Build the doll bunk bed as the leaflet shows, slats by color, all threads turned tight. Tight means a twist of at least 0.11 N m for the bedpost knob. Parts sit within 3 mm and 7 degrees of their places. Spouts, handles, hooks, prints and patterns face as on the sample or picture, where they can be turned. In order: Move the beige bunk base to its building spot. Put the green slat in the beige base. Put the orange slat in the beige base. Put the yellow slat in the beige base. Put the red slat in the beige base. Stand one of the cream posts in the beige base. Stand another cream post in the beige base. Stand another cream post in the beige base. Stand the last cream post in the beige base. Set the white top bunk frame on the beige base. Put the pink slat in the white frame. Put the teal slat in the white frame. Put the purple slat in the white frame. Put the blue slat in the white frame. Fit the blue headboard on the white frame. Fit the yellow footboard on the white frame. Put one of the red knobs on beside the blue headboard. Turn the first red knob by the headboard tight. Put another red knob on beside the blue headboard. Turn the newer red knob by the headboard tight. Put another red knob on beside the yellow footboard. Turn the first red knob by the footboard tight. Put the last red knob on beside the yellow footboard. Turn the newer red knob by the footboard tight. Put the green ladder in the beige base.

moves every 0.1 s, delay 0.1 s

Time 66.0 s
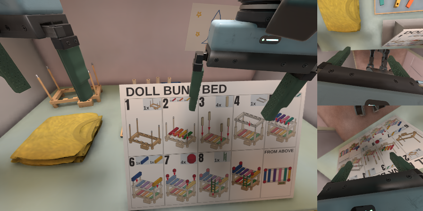C537 R525534293500600501402500520110e592501261 L452525293500600500598500480110e385507285 E512537

hold
R500498500e500502502 L500498500
R500493500e499506507 L500493499e499492497
R500486499e498504509 L500487499e499485496
R500481499e497499508 L500481499e500480496
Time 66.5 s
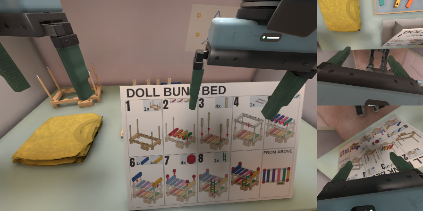C537 R525533293500600500402500520110e591505264 L452524293500600501598500481110e385506285 E512537

R500476500501500500500e495494507 L500476500501500500500e501478497
R500472500e494491506 L500472500e502476497
R500474500e495488504 L500475500e501476496
R500477500e496486502 L500477500e501477496
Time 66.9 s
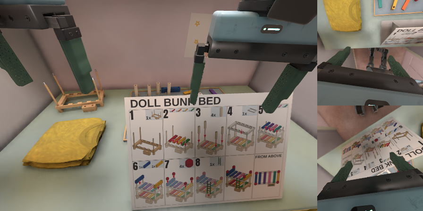C537 R526531296499600501402499521110e590510268 L452522296500600502598500480110e386506286 E512537

R500480500e496486501 L500480500e500480497
R500480500e496486501 L500480500e500480497
R500479500e497484500 L500479500e500480497
R500480500e498482498 L500480500e500480497
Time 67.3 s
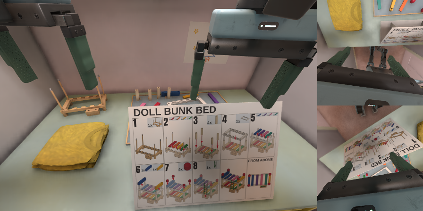C537 R526531298500600501402499521110e589513271 L453522298500600501598500481110e387505287 E512537

R500481500e499481497 L500480500e500480497
R500481500e499480497 L500480500e500480497
R500479500e498479497 L500479500e500479497
R500479500e498479496 L500479500e500479497
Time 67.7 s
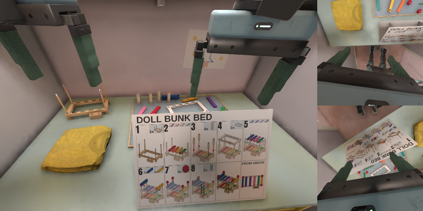C537 R527532301500600501402499521110e589513273 L453523301500600501598500481110e388506288 E512537

R500480500e498479496 L500480500e500480497
R500482500e498481496 L500482500e500481497
R500486501e499484496 L500486501e499483497
R500493501e500488497 L501493502499500500500e498487498
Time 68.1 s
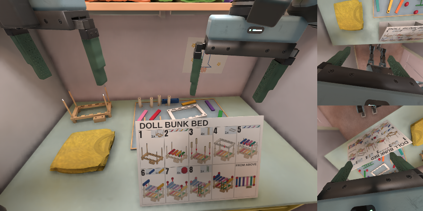C537 R528534305500600501402500520110e589515275 L454525305500600501598500481110e389508291 E512537

R500499502499500500500 Le499495500
L500501501
R500502500
hold
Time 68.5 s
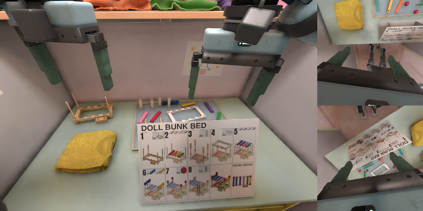C537 R528537307500600500402500520110e589517276 L455528307500600500598500481110e389510293 E512537

R500498499
R501499502500500500460 L500501497498500499500
R506503512500499500460e503493496 L499508488491501496500e490502494
R511507524500498500460e505488492 L499515475483502491500e481509491
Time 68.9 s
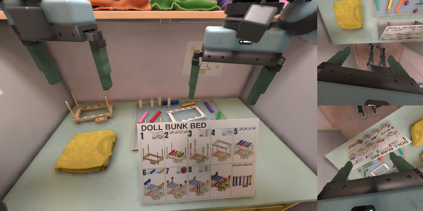C537 R529538309500600500402500520110e589516276 L455529305503600495598496480110e387510292 E512537

R519510536500497500500e504484491 L503519459474503485500e476522493
R524514545500496500500e499483492 L508519448468505480500e475534496
R527515550501495501500e494488497 L514510446466506476500e476538497
R527515548501495500460e490500505 L518501451468505476500
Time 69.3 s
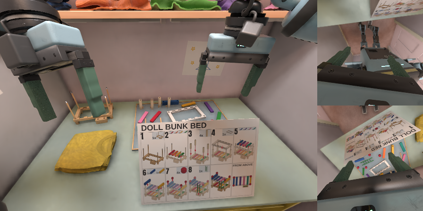C537 R539543327499600499401499514088e589510273 L458536285527585454591461482110e377522289 E512537

R522511536501496500460e491505507 L516495465476504480500
R515510524501496500463 L513494477483503485500
R512508519501497500500 L511494483487502488500
R512508519501497500500 L510494485489502489500e500520504
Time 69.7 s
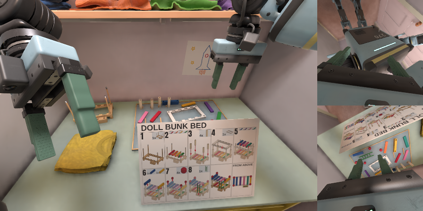C537 R547547340499600500400499509036e586513276 L464534273542560432577437493110e374530289 E512537

R513509520500496500500 L512494486489502488500e505534511
R517514522500491500500 L518496487487501483500e508548513
R521518524500486500500 L523496489486499478500e510554510
R513518515501485500500 L525496492485498475500e511557506
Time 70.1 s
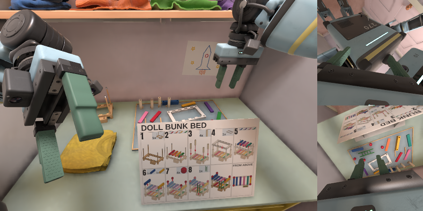C537 R554553349499600500400499496036e582517280 L472532268553535422560420504110e377548293 E512537

R499510501501485500500 L524496495484498473500e514560502
R491506492501487499500 L521498498483498472500e518564497
R493502494500493500500 L516499502481497473500e520568489
R497501498500498500500 L513501506480496475500e523570481
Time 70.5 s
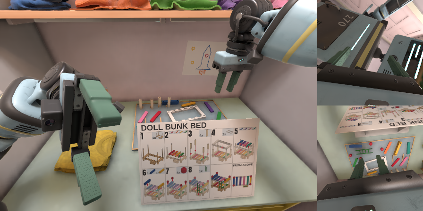C537 R553557348500600501402500478036e583519280 L481531267561492421523407527110e384575292 E512537

L509506508478496476500e525572470
R500500500500500500500 L505511509477495478500e526571458
L502516510476494479500e528569447
L499521508475494480500e529563436
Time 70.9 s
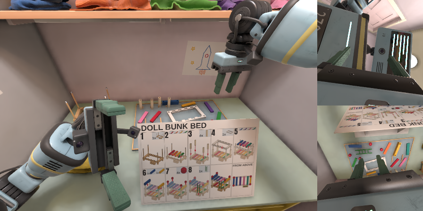C537 R552557348500600500402500478036e583519280 L483536271556447436489419557110e395606275 E512537

L497527505474495481500e530555424
L496531500474495481500e532544414
L495534493474495482500e533532406
L494536488474495482500e535519402
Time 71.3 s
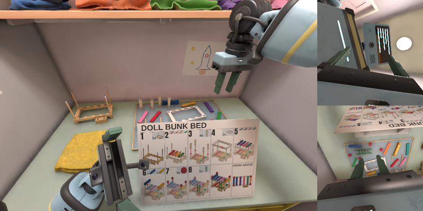C537 R552557348500600500402500478036e583519279 L482548271539414467464453581110e409625239 E512537

L494533485477496483500e533505410
L495526482482497485500e529494425
L497516486488498491500e518493452
Le507497481
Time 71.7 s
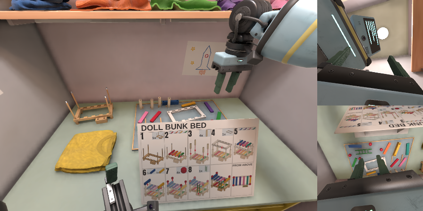C537 R552557348500600500402500478036e583519280 L480560265521402495453485587110e421625208 E512537

L499500499500500499500
hold
hold
R493500499
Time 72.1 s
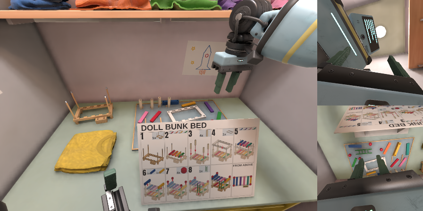C537 R552557348500600500402500478036e583519279 L479559264520402495453486587110e422625206 E512537

R483501498
R470504497
R461508497
R463509497
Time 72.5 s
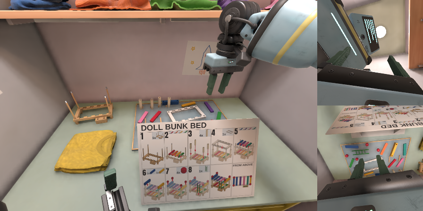C537 R541558347500600500402500478036e578519281 L479559264520402495453486587110e421625207 E512537

R473507498
R485503499
hold
hold
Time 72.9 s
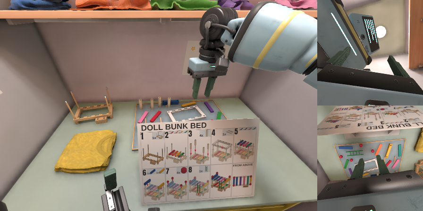C537 R533560346500600500402500478036e574520283 L479559264520402495453486587110e422625207 E512537

hold
hold
hold
E488504
R500500500 E463511
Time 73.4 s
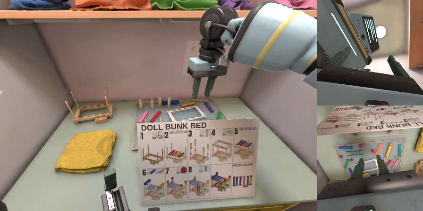C537 R532560347500600500403500477036e574520283 L479559264520402495452486587110e422625206 E511538

E429521
E399530
E382536
E383536
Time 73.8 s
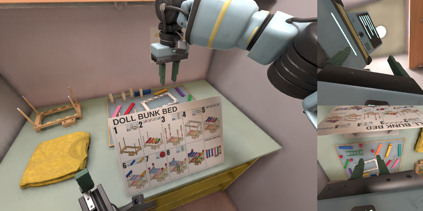C543 R487558353499600500417500444036e549518309 L467557257520402502425486564110e434622183 E490544

E402530
E435519
hold
hold
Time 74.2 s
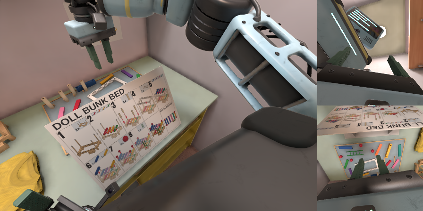C549 R446556345499600500441500419036e519516324 L460555248518402509407486535110e454620166 E471550

hold
hold
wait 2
R510499500
R521498499
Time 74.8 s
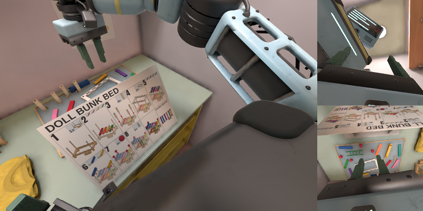C549 R445556344499600500442500418036e519516325 L460555247518402509407486534110e455620166 E470550

R535499500
R544501500
R548502500e552499513
R546502500e549499509
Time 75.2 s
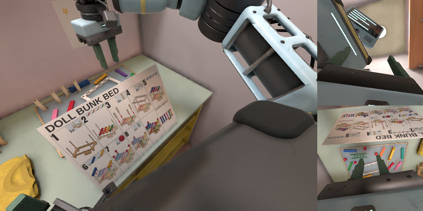C549 R460556344499600500442500418036e538515332 L460555247518402509407486534110e455620166 E470550

R536502499
R524502499
R511500500
hold
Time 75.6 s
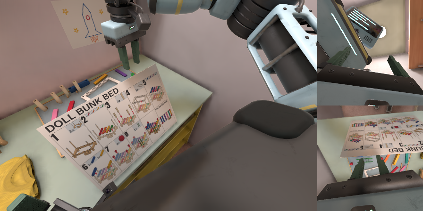C549 R474557344499600500442499418036e550516334 L459555247518402509407486534110e455620166 E470550

R500500500
hold
hold
R500500500 B500500504
B501501510
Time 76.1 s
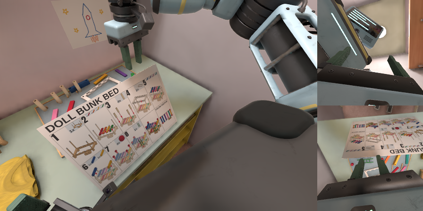C549 R474557344499600500442499418036e549516334 L460555247518402509407486534110e455620166 E470550

B501501518
B501501526
B502502533
B502502540
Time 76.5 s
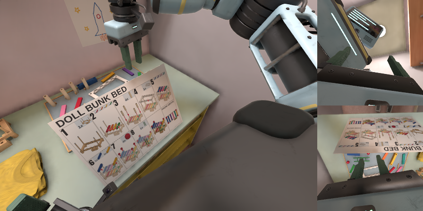C549 R474557344499600500442499418036e549516334 L459555247518402509407486534110e454620166 E470550

B503503546
B503503553
B503503558
B503503564
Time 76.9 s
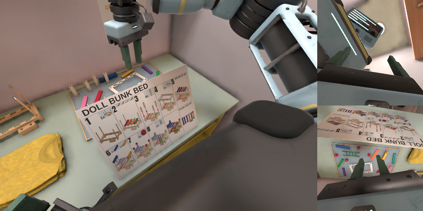C549 R474557344499600500442499418036e550516334 L460555247518402509407486534110e455620166 E470550

B504504568
B504504573
B504504576
B504505579
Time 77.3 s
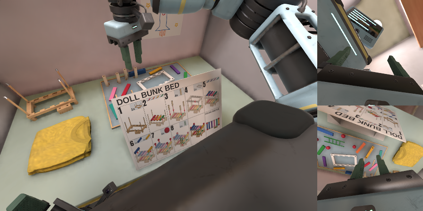C549 R474557344499600500442499418036e550516333 L460555247518402509407486534110e455620166 E470550

L500500500 B505505581
B505505583
B504505584
B504505585
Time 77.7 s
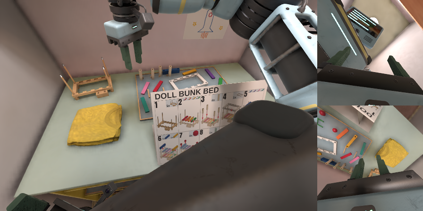C550 R474557344499600500442499418036e549516333 L459555247518402509407486534110e455620166 E470550

B504504584
B505504583
B505505581
B504505578
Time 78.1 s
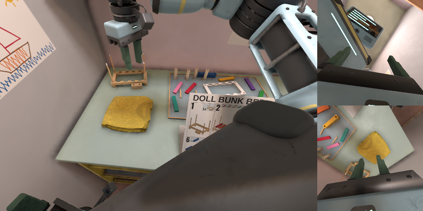C550 R474557344499600500442499418036e549516333 L459555247518402509407486534110e454620166 E470550

B504504575
B504504572
B504504568
B503504563
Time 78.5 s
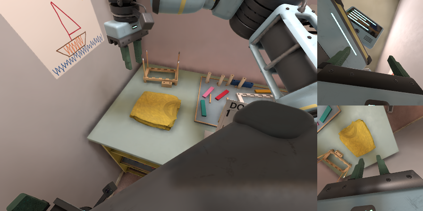C549 R474557344499600500442499418036e549516334 L459555247518402509407486534110e454620166 E470550

B503503557
B503503551
L501500500 B502502545
B502502539
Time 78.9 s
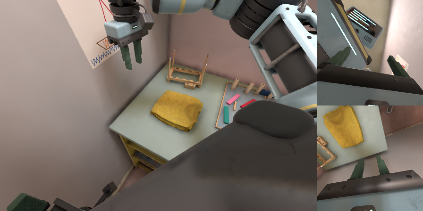C549 R474557344499600500442499418036e549516334 L459555247518402509407486534110e455620166 E470550

B502502532
B502501524
B501501516
B500501509
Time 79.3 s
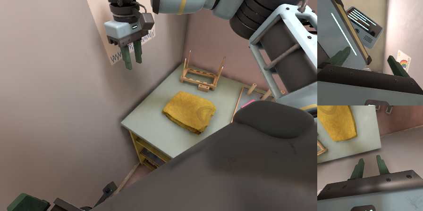C549 R474557344499600500442499418036e550516333 L460555247518402509407486534110e455620166 E470550

hold
hold
hold
hold
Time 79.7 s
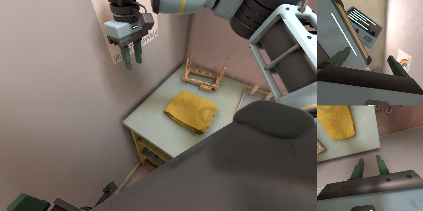C549 R474557344499600500442499418036e549516334 L459555247518402509407486534110e455620166 E470550

hold
hold
R509506507500510500495
R520514515500520500500
R530522523500530500500
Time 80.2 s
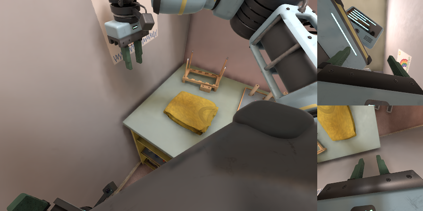C549 R477558346499600500434500425031e554517334 L460555247518402509407486534110e455620166 E470550

R534526527500536500500
R537528529500538499500
R537528529500539499500e529510499
R537528529500539500500
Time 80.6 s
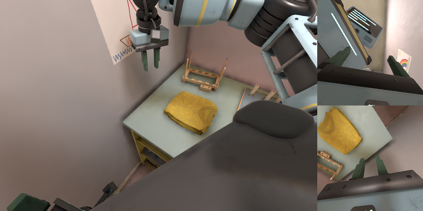C549 R492570358500600500405500468031e566523335 L459555247518402509407486534110e455620166 E470550

R537527529500539500500
R537528529500539500500
R537528529500539500500
R537528529500539500500
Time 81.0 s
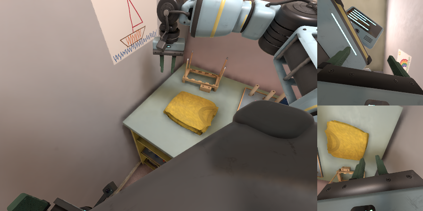C549 R508582370499600500403500526031e577529334 L459555247518402509407486534110e455620166 E470550

R537528529500539499500
R537528529501538499500e511509498
R537528529501538499500e509508498
R537528529500539500500
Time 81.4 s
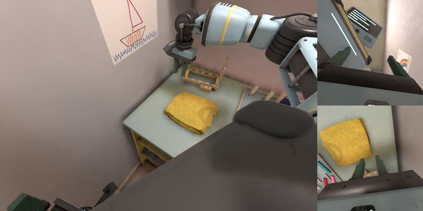C549 R524594383500600500433500574031e582533333 L459555247518402509407486534110e455620166 E470550

R537528528500539500500
R537528529501539500500
R537527529501538500500
R536528529501538500500
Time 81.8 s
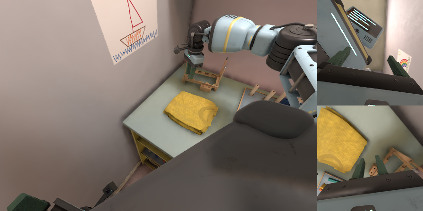C549 R540606396500600500486500599031e583540333 L459555247518402509407486534110e455620166 E470550

R535527528501537499500
R529522523500531499500
R521516517501523500500
R511508509501512500500
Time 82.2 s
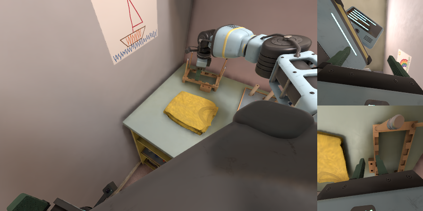C549 R554616406501600500535500594031e577546334 L459555247518402509407486534110e455620166 E470550

hold
hold
hold
R500500501500500500500
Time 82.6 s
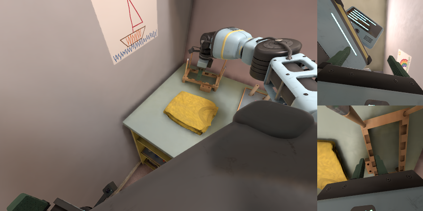C549 R556618408501600501541499591031e576546335 L459555247518402509407486534110e455620166 E470550

hold
hold
hold
R504507499
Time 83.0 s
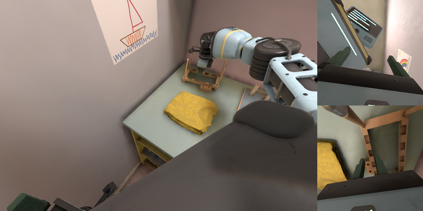C549 R556618408501600501541499591031e576547335 L459555247518402509407486534110e455620166 E470550

R507514499
R508519499
R506519499
R504517499
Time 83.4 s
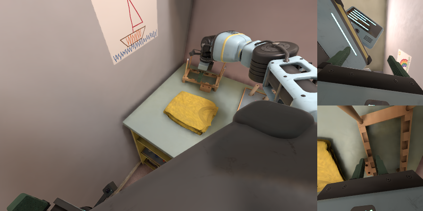C549 R559624407501600501541499591031e576550334 L459555247518402509407486534110e455620166 E470550

R502513500
R501508500
R500504500
hold
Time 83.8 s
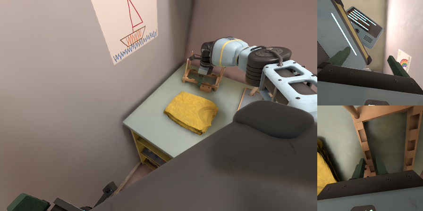C549 R560629407501600501541499591031e575552334 L459555247518402509407486534110e455620166 E470550

hold
R500500500500500500469
hold
hold
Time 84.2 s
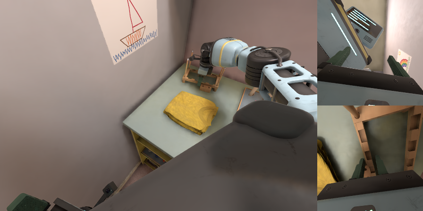C549 R560629407501600501541499591021e575552334 L459555247518402509407486534110e455620166 E470550

hold
hold
hold
R500486500
R498472499
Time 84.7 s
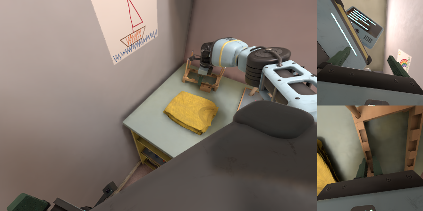C549 R560628407501600501541499591016e575551334 L459555247518402509407486534110e455620166 E470550

R491460493e518473497
R481458485
R467470475
R455487466
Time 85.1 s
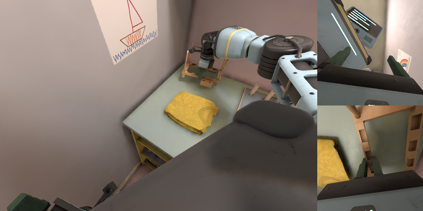C549 R554613403500600501542499591016e583541333 L459555247518402509407486534110e455620166 E470550

R450496462
R449497462
R449497462e492494503
R452498464e487493505
